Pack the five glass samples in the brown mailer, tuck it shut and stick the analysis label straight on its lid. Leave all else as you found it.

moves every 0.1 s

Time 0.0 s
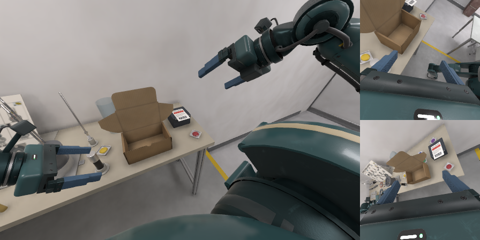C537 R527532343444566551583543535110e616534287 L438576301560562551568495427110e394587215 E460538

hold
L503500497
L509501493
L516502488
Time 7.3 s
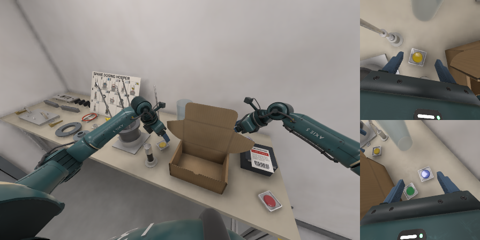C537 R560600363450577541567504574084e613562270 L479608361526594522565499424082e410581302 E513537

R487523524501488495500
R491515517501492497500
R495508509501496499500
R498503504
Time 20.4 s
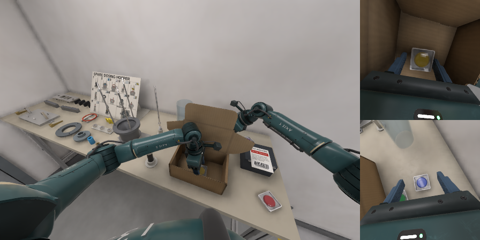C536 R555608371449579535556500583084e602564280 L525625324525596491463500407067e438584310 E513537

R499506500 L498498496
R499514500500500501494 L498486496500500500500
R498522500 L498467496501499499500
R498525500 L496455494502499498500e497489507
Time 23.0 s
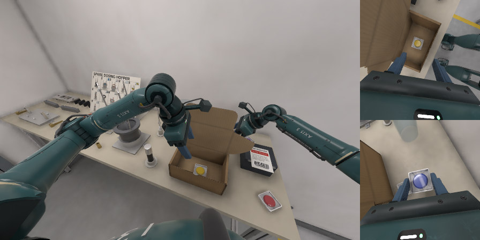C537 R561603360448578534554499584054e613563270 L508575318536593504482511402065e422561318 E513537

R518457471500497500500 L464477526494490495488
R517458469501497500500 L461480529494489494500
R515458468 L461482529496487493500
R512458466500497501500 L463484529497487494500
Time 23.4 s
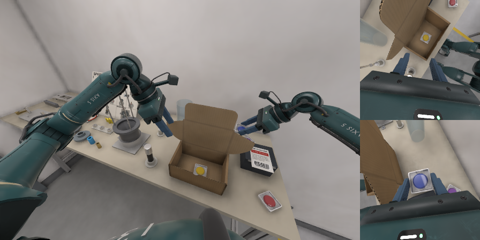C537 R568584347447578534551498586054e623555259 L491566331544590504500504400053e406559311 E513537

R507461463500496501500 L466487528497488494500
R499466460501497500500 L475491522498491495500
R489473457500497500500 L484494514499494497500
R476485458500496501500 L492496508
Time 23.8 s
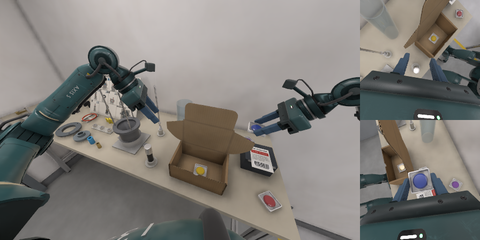C537 R568569329446578532548497588054e629550248 L479561340550586507514500401053e398557306 E513537

R465498464500496501500 L497499503500499500500
R457510472499496500500 L500500500
R453518481499496500500e494504514
R453523491499497500500
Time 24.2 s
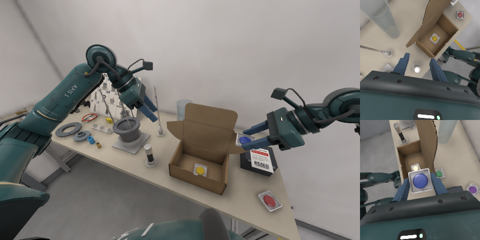C537 R550572317444578528542498591054e629550248 L479561341550586508515500401053e398557306 E513537

R454526499499498500500
R455528506499498500500
R456529511500498500500
R457528516500498500500
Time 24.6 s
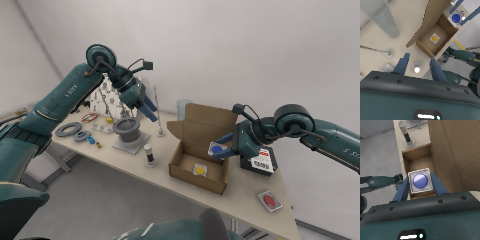C537 R530584319443578526539498592054e621557262 L479561341550586508515500401053e398557306 E513537

R459528518499498500500
R464526519
R470522519499499500500
R479515515
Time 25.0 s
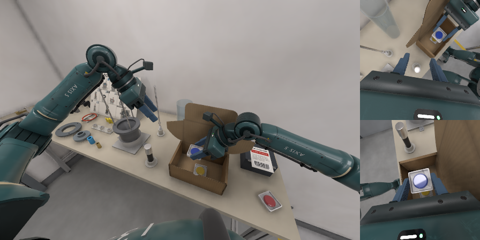C537 R513596327443579523537500593054e608564275 L479561341550586508515500401053e398557306 E513537

R487509510
R495504505
hold
hold
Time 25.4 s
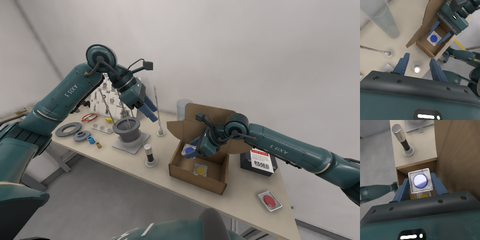C537 R510598330443579523537500593054e604565277 L479561341550586508515500401053e398557306 E513537

hold
R500509499500499500500
R499519497
R499531496
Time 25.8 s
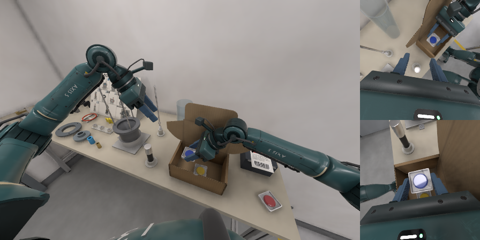C537 R510604329442579522536500593054e604567276 L479561341550586508515500401053e398557306 E513537

R499539497
R499541498
R499538499
R500530500e497509496
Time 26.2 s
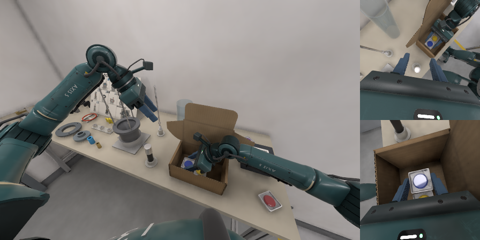C537 R509621328442579522536500593054e603575273 L479561341550586508515500401053e398557306 E513537

R500519500500500500514
R502513500
hold
hold
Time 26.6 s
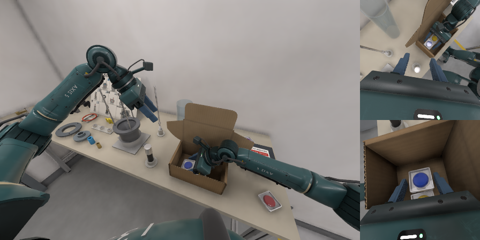C537 R509625328442578522536500593068e602577273 L479561341550586508515500401053e398557306 E513537

hold
hold
R500492499
R500482499
R501472498501501500500 L500500500
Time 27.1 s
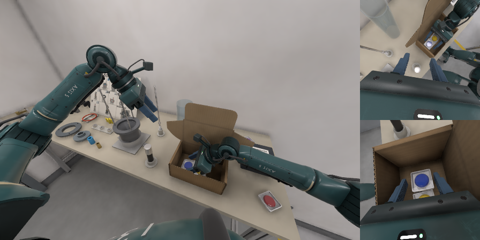C537 R509621328442579522536500593068e603575273 L479561341550586508515500401053e398557305 E513537

R504466497501502499500
R506463494501503499500
R508461492502504499500
R512458488503506498500
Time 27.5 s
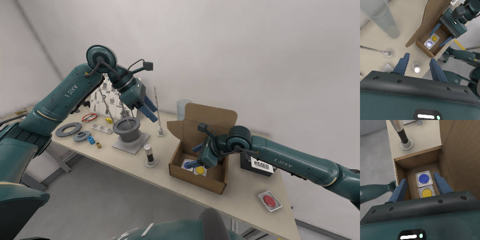C537 R513603325445579528541496591068e607568273 L479561341550586508515500401053e398557305 E513537

R517456485503509497500
R522458483503510497500
R527460483502511497500
R533464485501511497500
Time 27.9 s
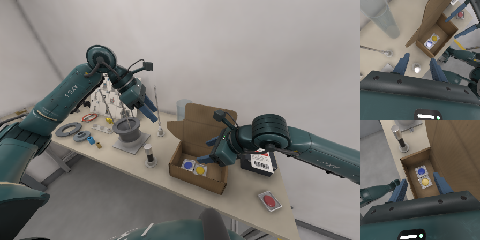C537 R523584317454580540555490583068e615559269 L479561341550586508515500401053e398557305 E513537

R539468488499510497500
R544473494497508498500e523477473
R547478501494506499500
R548484508493506500500
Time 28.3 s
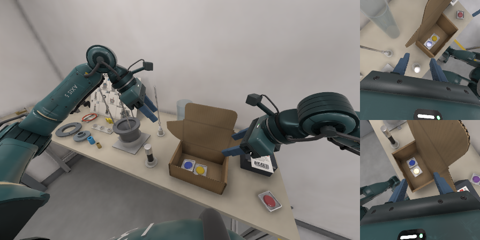C537 R543572316461583540565493576068e625550258 L479561341550586508515500401053e398557305 E513537

R548489514492506501500
R548494520492506500500
R546498524494508499507
R544504529495510499500
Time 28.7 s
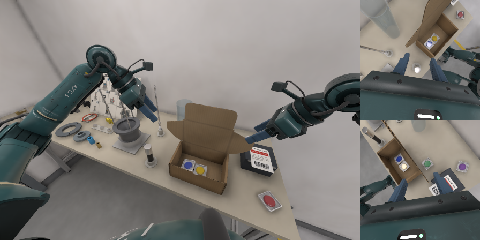C537 R564570325465587536573501568073e628547251 L479561341550586508515500401053e398557305 E513537

R541511532496511498500
R536519534496511498500
R532524535496511498506
R529529535497511497500
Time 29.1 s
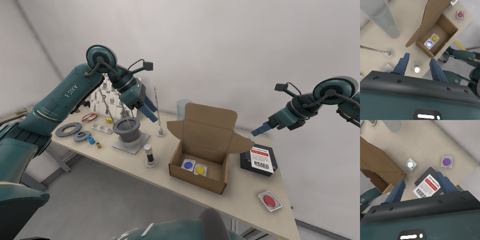C537 R580579340473590534583504555081e626549254 L479561341550586508515500401053e398557305 E513537

R526532535497511497500
R523534535497511498500
R521536534497510497500
R520538534498511497500
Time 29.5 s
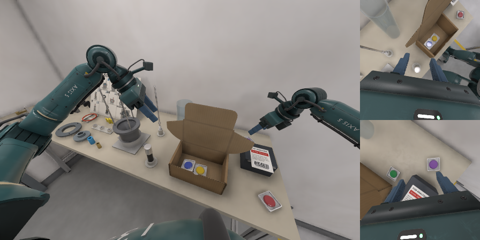C537 R591594354482593533591503542081e621553263 L479561341550586508515500401053e398557305 E513537

R518537532498511497500
R515532528498509497500
R512526523499508497500
R508518516500506498500
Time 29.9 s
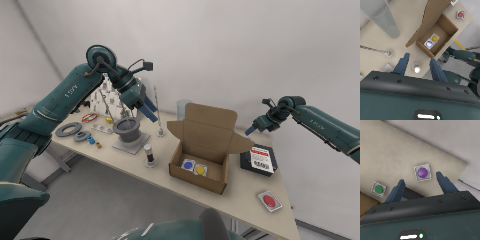C537 R597607365489594532596501529081e613556273 L479561341550586508515500401053e398557305 E513537

R505511510500503499500
R502505505
hold
hold
hold
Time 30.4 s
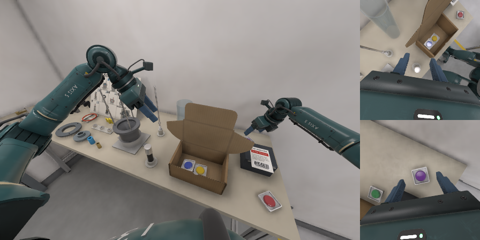C537 R598609367490594532596501527081e610557275 L479561341550586508515500401053e398557305 E513537

hold
R499506500
R498514500
R498521501
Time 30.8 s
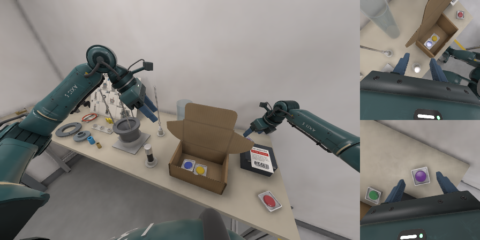C537 R598613367490594532596501527081e610558275 L479561341550586508515500401053e398557305 E513537

R498525501501499499495
R498525500
R499521500
R500516500
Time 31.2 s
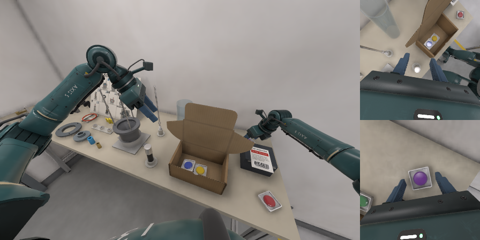C537 R597623368491594533596500528076e608563275 L479561341550586508515500401053e398557305 E513537

R500512500
R500507500
R500502500
hold
R500500500500500500473
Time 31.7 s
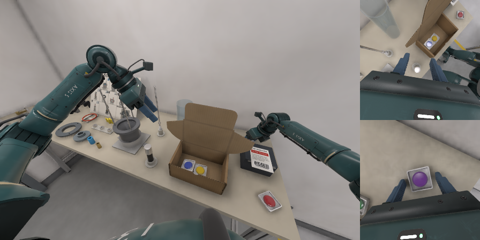C537 R597626367491594533596500528076e607564275 L479561341550586508515500401053e398557305 E513537

hold
hold
hold
hold
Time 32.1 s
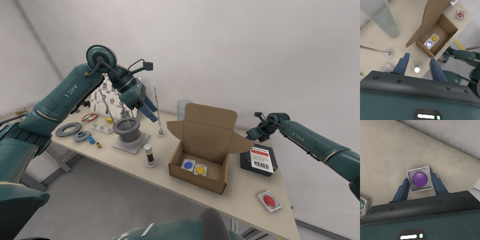C537 R597626367491594533596500528054e607564275 L479561341550586508515500401053e398557305 E513537

hold
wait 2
R499491499
R498481498500499500500
R495469493500497500500
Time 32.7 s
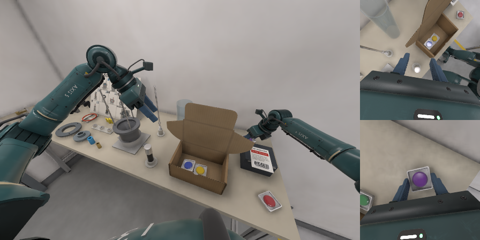C537 R596620367490594533596499530054e608563274 L479561341550586508515500401053e398557305 E513537

R490461487500495500500
R486457482500493500500
R484457479500492500500
R482458476500492500500e516482486
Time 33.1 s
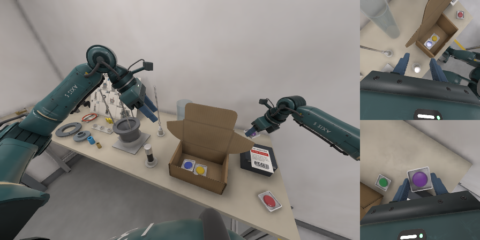C537 R590601359488594533592498539054e616556269 L479561341550586508515500401053e398557305 E513537

R480460474500491500500
R479461472500491500500
R479461471500491501500
R479462470500491501500
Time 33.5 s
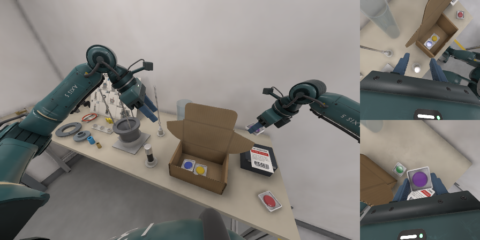C537 R582586348484593532587498550054e621549263 L479561341550586508515500401053e398557305 E513537

R478464469500491500500
R477465468499492500500
R477466467499492500500
R476467467500491500500
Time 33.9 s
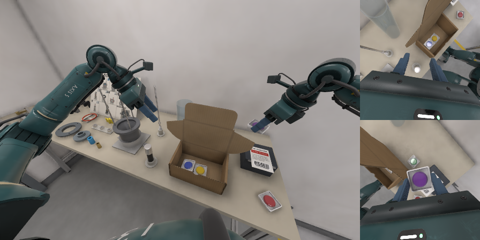C537 R571568332480593530579498561054e624544260 L479561341550586508515500401053e398557305 E513537

R474469467500490500500
R470473467500490500500
R465479468500489500500
R459490473500488500500
